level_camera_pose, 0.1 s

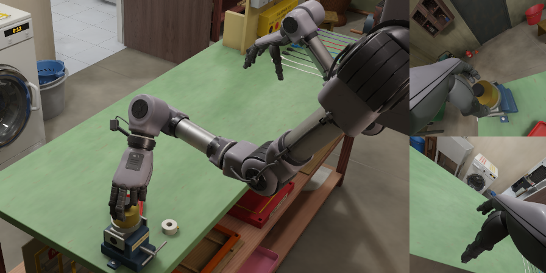R 221 699 1446, 0 100 0, -78 0 63, 96, tips 15 -12 123, 26 105 124, 5 106 125, -16 106 122, -40 102 103. L -131 826 957, 0 100 0, 26 0 96, 69, tips 15 -5 125, 24 -89 126, 5 -88 125, -11 -40 66, -27 -37 59. Base. Camera 987, 4 55 84, 100 -6 0
R555675612500600500422500563096t500500500i500500500m500500500r500500500l500500500 L467706489500600500526500596069t500500500i500500500m500500500r500500500l500500500 B500500500

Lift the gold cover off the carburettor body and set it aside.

L467709489500600500532500595069l500499500
